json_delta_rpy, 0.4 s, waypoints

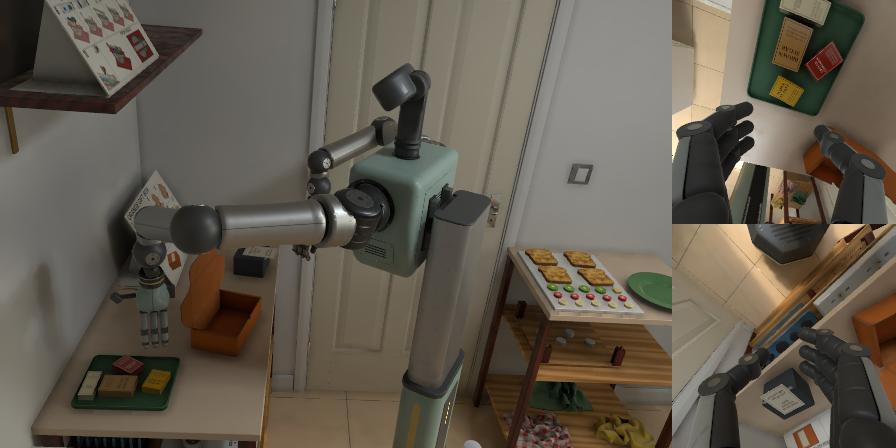R 422 -201 1025, 6 7 -100, 16 98 8, 34, tips 0 -26 145, 23 25 147, 0 25 147, -23 25 147. L 507 414 1039, 2 -1 -100, 71 -70 2, 70, tips 0 45 145, 23 -43 146, 0 -43 146, -23 -43 146. Base. Camera -411 1291 1972, 40 -80 -44, -87 -48 8

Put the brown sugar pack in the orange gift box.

{"right": {"position": {"x": 0.2, "y": 1.2, "z": -69.7}, "thumb": {"thumb_x": 0.0, "thumb_y": -0.2, "thumb_z": 0.0}, "index": {"index_x": 0.0, "index_y": -0.3, "index_z": 0.1}, "middle": {"middle_x": 0.0, "middle_y": -0.1, "middle_z": 0.1}, "ring": {"ring_x": 0.0, "ring_y": -0.9, "ring_z": -0.4}}, "left": {"position": {"x": 1.5, "y": 2.6, "z": -70.9}, "rotation": {"roll": -0.1, "pitch": 0.0, "yaw": -0.2}, "thumb": {"thumb_x": 0.0, "thumb_y": 0.4, "thumb_z": 0.0}, "index": {"index_x": 0.0, "index_y": -0.3, "index_z": 0.0}, "middle": {"middle_x": 0.0, "middle_y": -0.3, "middle_z": 0.0}, "ring": {"ring_x": 0.0, "ring_y": -0.3, "ring_z": 0.0}}, "base": {"forward": 0.0, "left": 0.2, "turn_left": 0.0}}
